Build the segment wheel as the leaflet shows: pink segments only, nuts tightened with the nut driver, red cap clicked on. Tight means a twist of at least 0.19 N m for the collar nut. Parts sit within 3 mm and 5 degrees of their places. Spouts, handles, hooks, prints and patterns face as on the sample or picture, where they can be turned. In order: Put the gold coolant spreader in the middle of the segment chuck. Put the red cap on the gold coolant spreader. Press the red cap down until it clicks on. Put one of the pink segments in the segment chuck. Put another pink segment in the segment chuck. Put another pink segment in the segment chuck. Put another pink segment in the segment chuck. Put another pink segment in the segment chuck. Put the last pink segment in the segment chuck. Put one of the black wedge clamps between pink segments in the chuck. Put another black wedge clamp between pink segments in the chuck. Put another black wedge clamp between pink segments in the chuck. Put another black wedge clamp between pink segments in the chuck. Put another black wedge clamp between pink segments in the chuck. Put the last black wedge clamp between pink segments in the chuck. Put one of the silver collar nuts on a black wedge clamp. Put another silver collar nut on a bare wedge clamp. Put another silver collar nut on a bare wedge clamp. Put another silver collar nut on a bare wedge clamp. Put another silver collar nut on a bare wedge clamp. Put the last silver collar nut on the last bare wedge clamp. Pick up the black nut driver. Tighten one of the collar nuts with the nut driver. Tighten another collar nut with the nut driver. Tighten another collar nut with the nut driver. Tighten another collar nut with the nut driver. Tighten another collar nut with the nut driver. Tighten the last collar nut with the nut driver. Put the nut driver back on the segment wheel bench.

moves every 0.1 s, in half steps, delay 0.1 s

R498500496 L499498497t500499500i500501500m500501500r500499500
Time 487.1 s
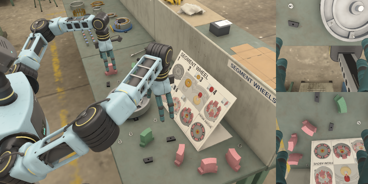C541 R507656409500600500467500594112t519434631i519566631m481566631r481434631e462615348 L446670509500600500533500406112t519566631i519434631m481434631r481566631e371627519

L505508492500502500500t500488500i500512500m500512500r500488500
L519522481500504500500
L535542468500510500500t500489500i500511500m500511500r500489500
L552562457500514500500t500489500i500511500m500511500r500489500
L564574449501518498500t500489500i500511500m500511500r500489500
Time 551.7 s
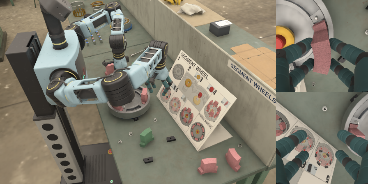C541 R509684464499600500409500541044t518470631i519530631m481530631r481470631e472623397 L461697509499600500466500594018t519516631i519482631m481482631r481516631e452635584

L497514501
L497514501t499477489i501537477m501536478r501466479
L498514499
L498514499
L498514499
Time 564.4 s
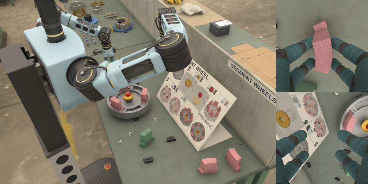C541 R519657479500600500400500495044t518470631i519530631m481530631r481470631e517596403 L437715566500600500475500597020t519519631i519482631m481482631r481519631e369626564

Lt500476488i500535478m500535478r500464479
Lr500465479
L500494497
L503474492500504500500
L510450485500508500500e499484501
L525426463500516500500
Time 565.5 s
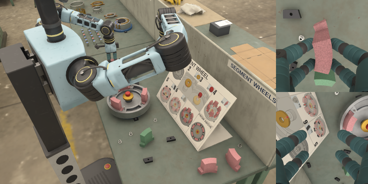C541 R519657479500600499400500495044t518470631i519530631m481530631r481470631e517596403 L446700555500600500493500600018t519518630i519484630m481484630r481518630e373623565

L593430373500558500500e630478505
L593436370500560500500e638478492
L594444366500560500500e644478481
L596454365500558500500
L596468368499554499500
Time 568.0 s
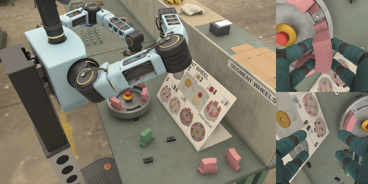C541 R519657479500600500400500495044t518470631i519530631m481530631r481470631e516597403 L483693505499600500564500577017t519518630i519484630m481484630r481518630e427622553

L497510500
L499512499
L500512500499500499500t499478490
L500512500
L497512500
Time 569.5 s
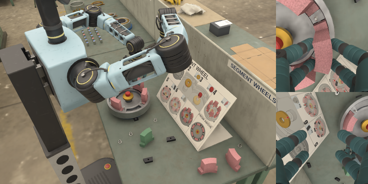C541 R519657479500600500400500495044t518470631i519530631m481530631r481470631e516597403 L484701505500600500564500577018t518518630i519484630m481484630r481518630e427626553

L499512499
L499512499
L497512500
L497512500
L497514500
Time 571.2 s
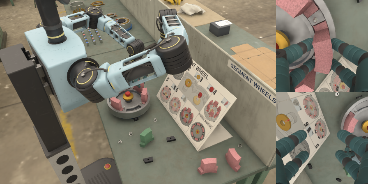C541 R520658477500600500400500498043t518470631i519530631m481530631r481470631e517598400 L484705505500600500564500577019t519518630i519483630m481483630r481518630e427628552

R544560374500552500500 L497496497t500505500i500494500m500494500r500505500
R548566363500560500500 L497490497t500511500i500487500m500488500r500511500
R549570356500568500500 L499472499t500510501
R549572353499574499500e466546381 L498452504t500506501i500493500m500493500r500507500
R551574352497576500500e458546387 L499430523500494500500r500503501
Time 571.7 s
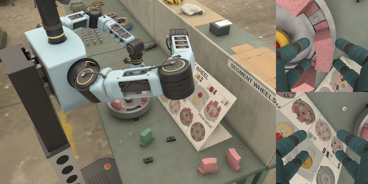C541 R529669454499600501405499531043t518470631i519529632m481530631r481470631e515605378 L484703505500600500564500577040t519529630i519472631m481473631r481527630e427627552

R551574352497578500500 L502416547500486500500
R551572352497580500500 L505412579499476501500
R551572352499580499500 L509418606500470500500
R551572352499580499500 L512428625500466500500
R551572352499576499500 L511440632501464501500
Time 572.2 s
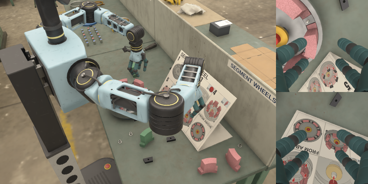C541 R540684425499600501433499574043t518470631i519529632m481530631r481470631e506615357 L485689514500600499556500583044t519530631i519470631m481470631r481531631e421621557

R549572356497572500500 L512454628501468501500e464478517
R548568360497564500500 L510468616501472501500
R544560374497554500500 L508484599500478500500
R540552390499546499500 L505498579501482499500
R532542411499534499500 L502504552
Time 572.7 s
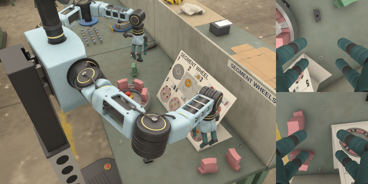C541 R549698398499600501474499597043t518470631i519529632m481530631r481470631e496622346 L487680538499600499538501592044t519530631i519470631m481470631r481531631e414617560

R522532430497526497500 L500504530
R513520455
hold
hold
hold
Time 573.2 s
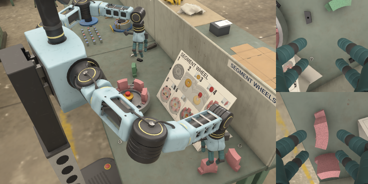C541 R554704385500600500491500600043t518470631i519529632m481530631r481470631e493623345 L488681545500600500534500594044t519530631i519470631m481470631r481531631e413618561

hold
R497498500500500500500
hold
R499504501t500503499i500495499m500496499r500503500
R499514501t500504499i500493499m500494499r500505500
R500526503t500502499i500496499m500496499r500502500
R499536501500502500500t500500501i500502500m500501500
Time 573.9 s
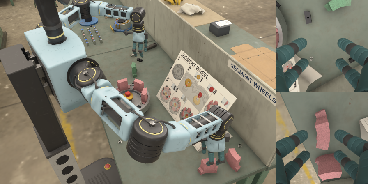C541 R554706384500600500491500600036t518473630i519525631m481526631r481473631e494623345 L488681545500600500534500594044t519530631i519470631m481470631r481531631e413618561

R500540503
R499540501
R499536501
R496528501500500500500
R496518501
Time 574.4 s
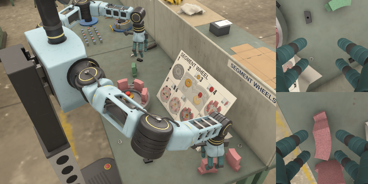C541 R555713385500600500492500600039t518472632i519528631m481528631r481473631e497623347 L488681545500600500534500594044t519530631i519470631m481470631r481531631e413618561

hold
R497504500
R497500500
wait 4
R497496503
hold
hold
hold
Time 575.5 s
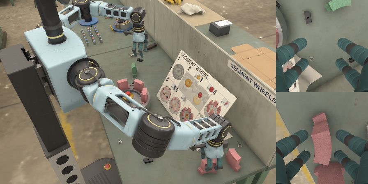C541 R555715385500600500492500600039t518472632i519528631m481528631r481473631e498623348 L488681545500600500534500594044t519530631i519470631m481470631r481531631e413618561

Rt500507499i500494500m500495500r500505500
R496500501t500513499i500488500m500488500r500511500
Rt500513499i500488500
Rt500505500i500490500m500489500r500511500
Rt500503498i500493497m500495498r500505498
Rt500513494i500478490m500481491r500520491
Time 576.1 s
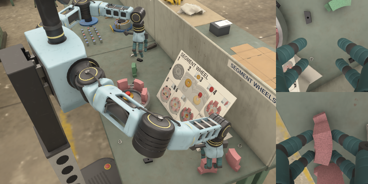C541 R554715385500600500492500600021t518482631i519519632m481519631r481481631e498623348 L488681545500600500534500594044t519530631i519470631m481470631r481531631e413618561

Rt500523488i500466480m500468481r500533481
Rt500524487i500465478m500466479r500535478
Rm500467480r500534479
R497492503
R491474508500498500500t501523489r500533480
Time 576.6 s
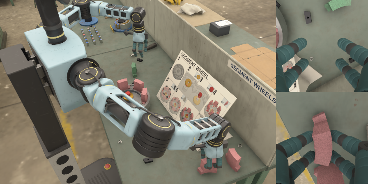C541 R554716385500600500492500600017t518484629i519517630m481517630r481483630e498623348 L488681545500600500534500594044t519530631i519470631m481470631r481531631e413618561

R481452518500494500500
R456436541500488500500
R428428567500480500500
R406428590500472500500
R393434605500466500500
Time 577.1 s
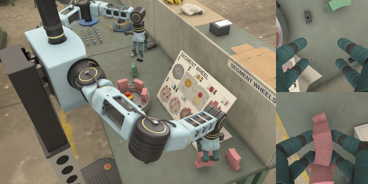C541 R549708390500600500487500599018t519484629i519518630m481517630r481483630e494623345 L488681545500600500534500594044t519530631i519470631m481470631r481531631e413618561

R384440613500462500500
R378446618500460500500
R375450621501458501500
R374454620501454501500
R372456621501452501500 L496498501500500500500
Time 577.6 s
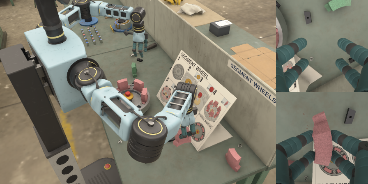C541 R528696412501600500463501593017t519484629i519518630m481517630r481483630e494623345 L488681545500600500534500594044t519530631i519470631m481470631r481531631e413618561

R372458621501452501500
R371462622500452503500e587470605
R371464622500450503500e590464629 L497500500
R371466622500450503500e586462652
R369468621501450501500e573464673
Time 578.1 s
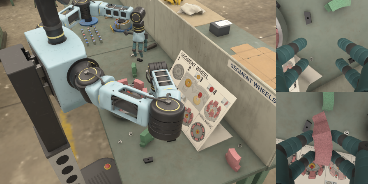C541 R505689435501600500436501577017t519484629i519518630m481517630r481483630e509618361 L488680545500600500534500594044t519530631i519470631m481470631r481531631e413618561

R368472622501452501500e558468686
R367476624503452503500e536472698
R367478624503452503500
R367482624501454504500
R367486624500456503500
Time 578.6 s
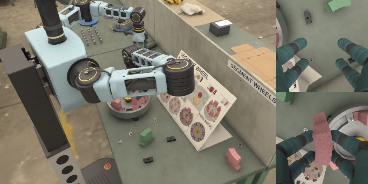C541 R481683459501600499415501552017t519484629i519518630m481517630r481483630e520612396 L488681545500600500534500594044t519530631i519470631m481470631r481531631e413618561

R367494624501458501500
R371504620503462503500t500522490i500465478
R377516611503466503500
R399538588503472503500
R424556565503478503500
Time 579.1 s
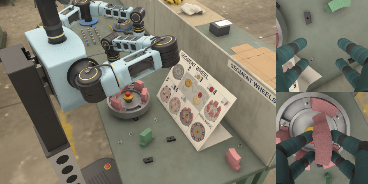C541 R457683483500600499404501527018t518484629i519517630m481517630r481483630e511612433 L488681545500600500534500594044t519530631i519470631m481470631r481531631e413618561

R453566538
R474562519501492501500
R490544507
hold
hold
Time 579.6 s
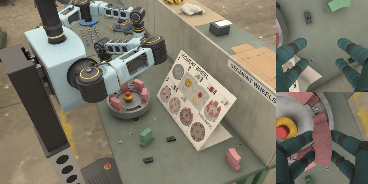C541 R447694492500600499402500518018t518484630i519517630m481517630r481483630e504619444 L488681545500600500534500594044t519530631i519470631m481470631r481531631e413618561

hold
hold
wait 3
R500500494
hold
hold
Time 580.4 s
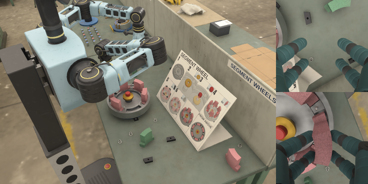C541 R447696492500600499402500517018t518484630i519517630m481517630r481483630e503620445 L488681545500600500534500594044t519530631i519470631m481470631r481531631e413618561

hold
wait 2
R499502496501500501500
R499508496503500503500
R499512496503498503500
R499512496503498503500
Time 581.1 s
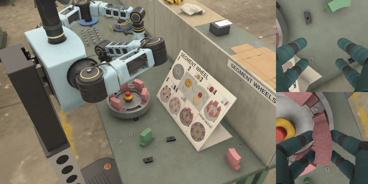C541 R447697492499600500402499517018t518484630i519517630m481517630r481483630e504620444 L488681545500600500534500594044t519530631i519470631m481470631r481531631e413618561

R499512496
R497512497
R499512499
R499512499
R500512497
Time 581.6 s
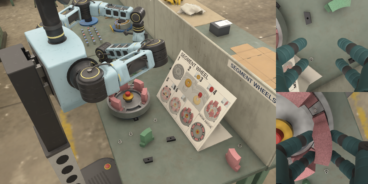C541 R447699492498600501401498517018t518484630i519517630m481517630r481483630e504622444 L488681545500600500534500594044t519530631i519470631m481470631r481531631e413618561

R499512496
R499512496
R499512496
R500512497
R500512497
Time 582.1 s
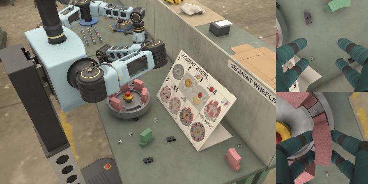C541 R447702491498600501401498516018t518484630i519517630m481517630r481483630e504623444 L488681545500600500534500594044t519530631i519470631m481470631r481531631e413618561

R500512497
R499510499
R499510499
R499510499
hold
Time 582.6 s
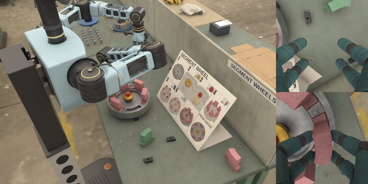C541 R447705492498600501401498516017t518484630i519517630m481517630r481483630e503625444 L488681545500600500534500594044t519530631i519470631m481470631r481531631e413618561

hold
R499498496
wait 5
R500500497t500512496i500479490m500480491r500520491
Rt500501499i500498499m500498499r500502499
Rt500498500i500502500m500502500r500498500
Rt500496500i500504500m500504500r500496500
R499496496t500491500i500509500m500509500r500491500
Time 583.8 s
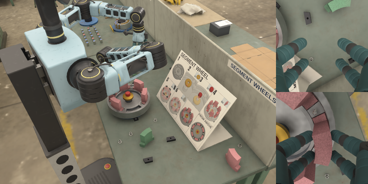C541 R447705492498600501401498516022t518481630i519520630m481519630r481480630e503625444 L488681545500600500534500594044t519530631i519470631m481470631r481531631e413618561

R499490496t500488501i500511501m500512501r500489501
R502466496t500491501i500508501m500509501r500492501
R505442490t500496501
R522418468500496500500m500501500
R545408442500494500500
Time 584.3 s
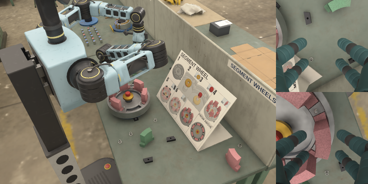C541 R447699491498600501401498516043t518470631i519529631m481530631r481471631e504623444 L488681545500600500534500594044t519530631i519470631m481470631r481531631e413618561

R573414414500492500500
R596428392500490500500
R612448380499488499500
R622464373499488499500
R626474375497488497500
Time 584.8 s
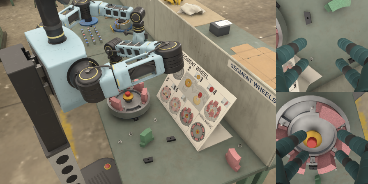C541 R463685474498600502401497510043t518470631i519530631m481530631r481471631e516614423 L488681545500600500534500594044t519530631i519470631m481470631r481531631e413618561

R629482375499488499500e509494295
R631488376496486498500e488498296
R633494379496486498500
R636498382497484497500
R639500385499486499500
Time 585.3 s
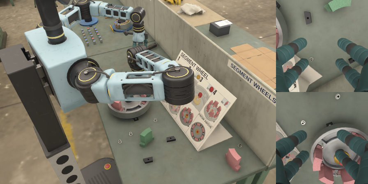C541 R489682451498600501400498502043t518470631i519530631m481530631r481471631e518612383 L488681545500600500534500594044t519530631i519470631m481470631r481531631e413618561

R640504386499486499500
R642506388497486497500
R646510389497484497500
R647512391497484497500
R648516395497484497500
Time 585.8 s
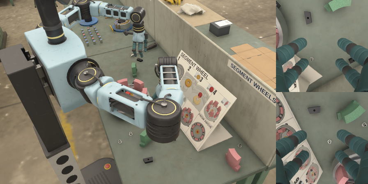C541 R517683430498600501400498491043t518470631i519530631m481530631r481471631e505618356 L488681545500600500534500594044t519530631i519470631m481470631r481531631e413618561

R650518397497486497500
R650522400497486497500
R651524401499486496500
R651528404499486496500
R651534407499488496500e531492534 Le500500497
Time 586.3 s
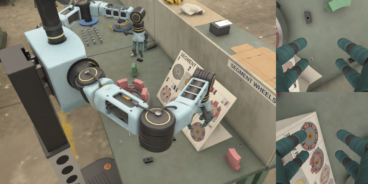C541 R546687411498600501402498482043t518470631i519530631m481530631r481470631e500620350 L488681545500600500534500594044t519530631i519470631m481470631r481531631e413618561

R646542414499488496500
R639548420499490496500
R621554434497490494500
R600560446497492494500
R571560462
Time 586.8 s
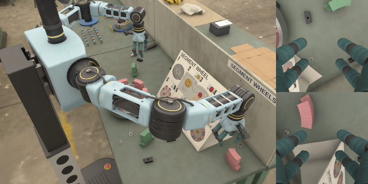C541 R573696396498600501403498475043t518470631i519530631m481530631r481470631e508620359 L488681545500600500534500594044t519530631i519470631m481470631r481531631e413618561

R546556473499496496500
R525540485
hold
hold
hold
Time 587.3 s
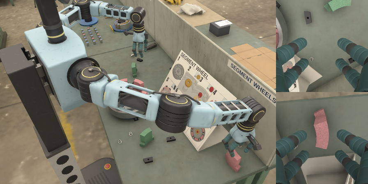C541 R582704392499600501404499472043t518470631i519530631m481530631r481470631e513624368 L488681545500600500534500594044t519530631i519470631m481470631r481531631e413618561

hold
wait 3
R494496503
hold
hold
hold
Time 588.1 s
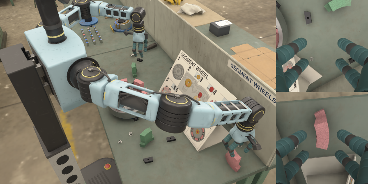C541 R582704392500600500404500472043t518470631i519530631m481530631r481470631e513624368 L488681545500600500534500594044t519530631i519470631m481470631r481531631e413618561

hold
R496510501t500502500i500496499m500496500r500504500
R496522501500498500500t500503500i500494499m500494499r500506499
R497532503t500502500i500496500m500497500r500503500
R499538501i500501500m500501500r500499500
R499540501
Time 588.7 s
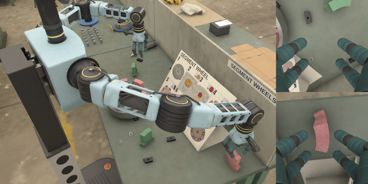C541 R582708392500600500404500472037t518472631i519525631m481526631r481474631e513625369 L488681545500600500534500594044t519530631i519470631m481470631r481531631e413618561

R497538500
R496530501499500499500
R496522498
R496514501
hold
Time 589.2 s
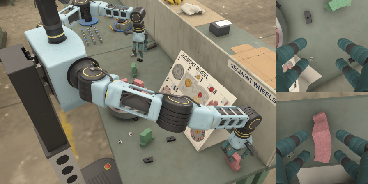C541 R582715392500600500404500472039t518472631i519528631m481528631r481472631e514628371 L488681545500600500534500594044t519530631i519470631m481470631r481531631e413618561

hold
hold
hold
Rt500512500i500488500m500488500r500512500
R497498500
Rt500512500i500488500m500488500r500512500
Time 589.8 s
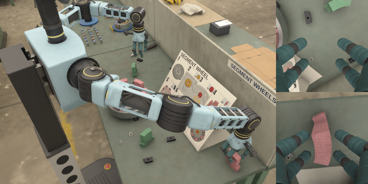C541 R582715392500600500404500471030t518478631i519524631m481523631r481477631e514629372 L488681545500600500534500594044t519530631i519470631m481470631r481531631e413618561

Rt500503499i500496499m500496499r500504499
Rt500511494i500482492m500483492r500518492
Rt501520489i500469483m500469483r500531483
Rt501524487i500464478m500464478r500536478
hold
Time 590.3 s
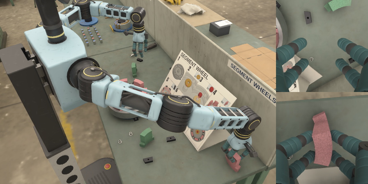C541 R582716392500600500404500472018t518484630i519518630m481517630r481483630e514629372 L488681545500600500534500594044t519530631i519470631m481470631r481531631e413618561

Ri500464478
R496492501500498500500
R494472503500496500500
R490444504500492500500
R476412509500484500500
R457388515500476500500
